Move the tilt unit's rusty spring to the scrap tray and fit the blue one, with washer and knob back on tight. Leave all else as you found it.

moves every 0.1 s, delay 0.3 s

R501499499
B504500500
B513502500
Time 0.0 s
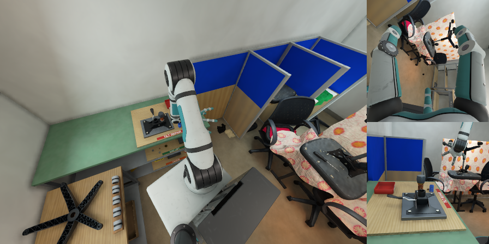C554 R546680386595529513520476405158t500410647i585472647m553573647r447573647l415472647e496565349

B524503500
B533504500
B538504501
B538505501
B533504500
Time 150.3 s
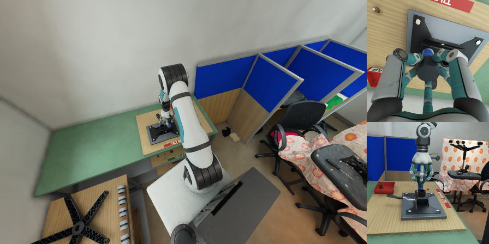C554 R466712409500600500418500558044t500470645i528490645m518525646r483524646l471492646e490570350

R500499500500550500500
R500499500501551500500
R500499499501551500500i463515473m476466472r523466472l541510471
R500499500500550500500
R500499500500550500500
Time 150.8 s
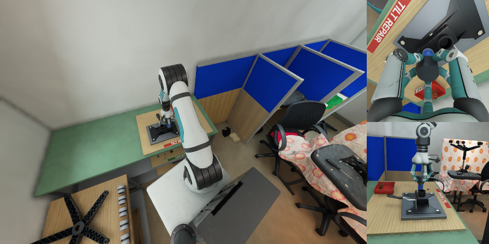C554 R466712409500600500491500600044t500470645i528490645m518525646r483524646l471492646e490570350

R500499500501547500500
R500499500501543500500
R500499500500539500500i463517473m474467472l541507472
R500499500500535500500i463518473m472468472r520464472
R500499501500530500500i463519473m471469472r518463472l541504472
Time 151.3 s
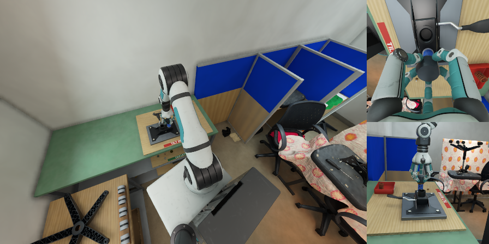C554 R466712409500600500572500569044t500470645i528489645m520524646r485525645l471494646e490570350

R500499501500525500500
R500499501501517500500i464521473m470470472l541502472
R500499501501509500500
R500499501500505500500i464524473m467471472r514461473l541499473
hold
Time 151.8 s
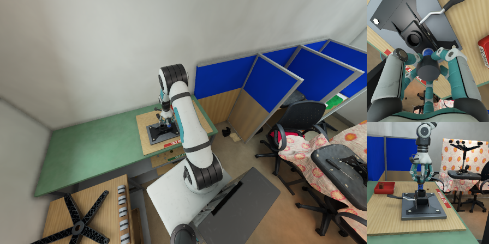C554 R466712409500600500596500530044t500471645i528486645m522522646r488526645l472496645e490570350

Rt500527485i465522474m470471474r516464474l540501474
Rt500513495i483512492m486486492r508483492l519502492
Rt500499500i499500500m500499500r501500500l501500500
Ri500500501m500501500r499500500l500499500
Ri500501500l500499500
Rt500500499i501501499r499499499l501498499
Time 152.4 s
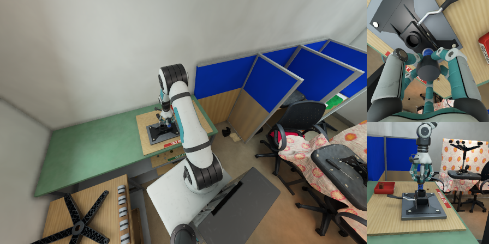C554 R466712409500600500596500528046t500470645i529486646m523522646r488527646l471497646e490570350

Rt500499499i502501499m500501499r499500499l500498499
R501499500t500494500i506500500m502506500r495504500l496495500
Rt500488501i511500501m504511500r490507500l490492500
R501496500t500486501i513499501m504512501r487509501l486490500
R501493499t500488501i513499501m505511501r489508501l488492501
